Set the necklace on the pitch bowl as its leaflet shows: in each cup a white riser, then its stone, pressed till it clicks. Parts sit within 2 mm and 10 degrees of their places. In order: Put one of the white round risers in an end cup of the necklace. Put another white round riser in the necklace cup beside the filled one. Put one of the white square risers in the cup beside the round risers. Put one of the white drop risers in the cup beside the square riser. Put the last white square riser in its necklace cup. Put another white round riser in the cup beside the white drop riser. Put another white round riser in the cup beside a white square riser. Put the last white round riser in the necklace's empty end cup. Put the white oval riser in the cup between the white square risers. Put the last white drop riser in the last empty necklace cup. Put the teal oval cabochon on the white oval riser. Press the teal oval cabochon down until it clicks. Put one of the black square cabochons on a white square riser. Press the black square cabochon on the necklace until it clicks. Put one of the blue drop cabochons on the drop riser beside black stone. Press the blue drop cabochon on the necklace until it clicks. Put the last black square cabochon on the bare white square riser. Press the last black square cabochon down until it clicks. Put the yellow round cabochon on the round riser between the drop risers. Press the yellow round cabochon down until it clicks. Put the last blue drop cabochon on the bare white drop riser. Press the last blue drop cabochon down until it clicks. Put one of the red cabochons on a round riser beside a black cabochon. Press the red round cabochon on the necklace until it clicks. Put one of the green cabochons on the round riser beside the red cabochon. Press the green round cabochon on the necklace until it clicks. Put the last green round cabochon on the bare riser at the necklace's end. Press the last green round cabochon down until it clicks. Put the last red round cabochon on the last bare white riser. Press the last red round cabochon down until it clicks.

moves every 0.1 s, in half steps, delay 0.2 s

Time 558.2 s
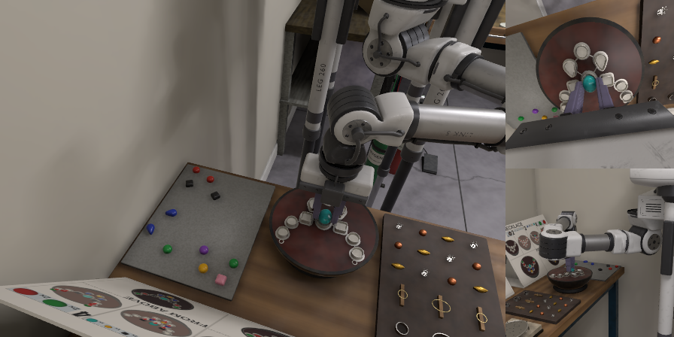C546 R539628340500600501594500467023e629573342

R500500500500500500505
R500500500
hold
hold
hold
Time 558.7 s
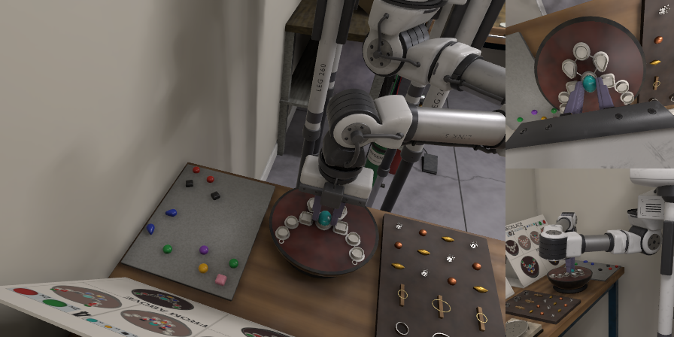C546 R539629340500600501594500467025e629573342

hold
hold
R500490500
R496482503
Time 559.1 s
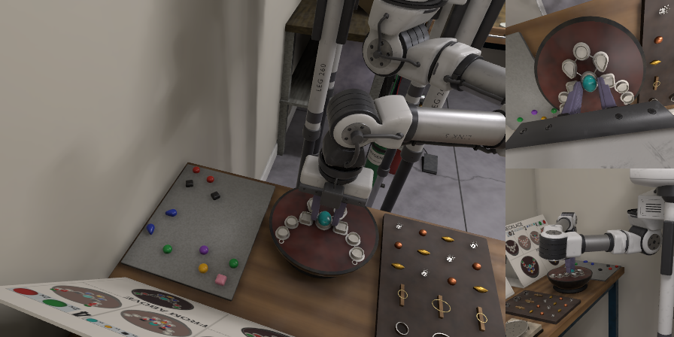C546 R539629340500600501594500467028e629573342

R483486508
R469496510
R477504507
R491510504
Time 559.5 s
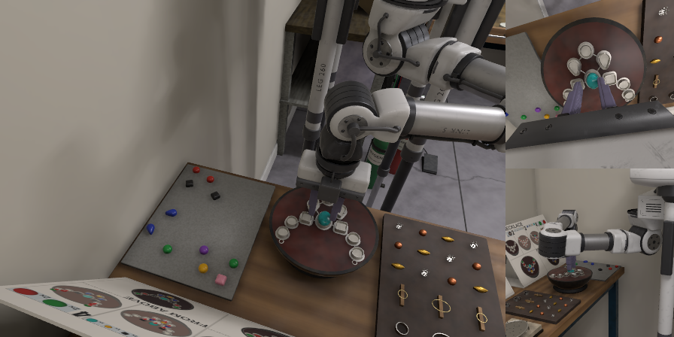C546 R535626341500600501594500467028e625572340

R500514502
R500516500
hold
R500514500
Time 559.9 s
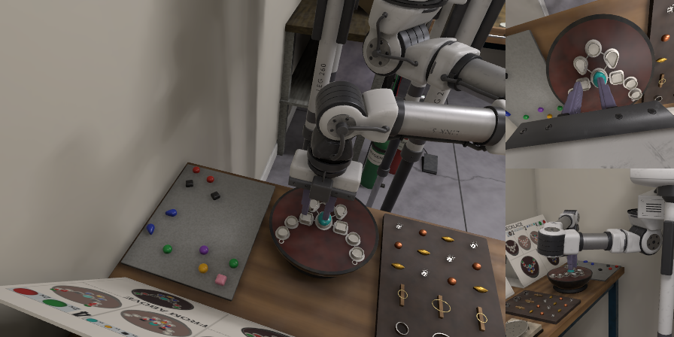C546 R534627342501600500595499467029e624572339

hold
hold
R500504500500500500500
R496496503
R482490510
